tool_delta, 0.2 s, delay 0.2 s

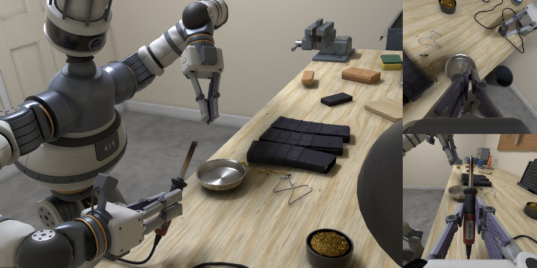R -96 412 599, 60 21 77, 79 -8 -60, 20. L -15 349 828, 4 77 -64, -91 -24 -34, 4. Camera 499, -4 43 90, 100 9 0

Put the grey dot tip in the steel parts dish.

R500500500500500500480 L493506518512496571496
